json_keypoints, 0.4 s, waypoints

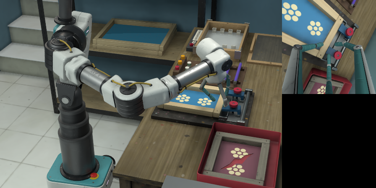R 676 -49 82, 18 36 -92, 98 -10 15, 47, tips 0 -30 199, 26 15 199, -26 15 199. Camera 726 -1680 1096, -20 83 -52, 98 21 -3
{"arm": {"points": [655.0, -92.3, 191.5, 642.9, -45.3, 76.7, 709.0, -52.3, 86.6], "thumb": [0.0, -29.8, 198.9], "index": [25.9, 14.8, 199.3], "middle": [-26.3, 15.3, 199.1]}}

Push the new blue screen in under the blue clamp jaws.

{"arm": {"points": [657.2, -101.7, 192.6, 641.9, -58.3, 76.8, 708.4, -65.1, 85.0], "thumb": [0.0, -29.3, 199.0], "index": [26.2, 14.9, 199.4], "middle": [-26.4, 15.2, 199.0]}}
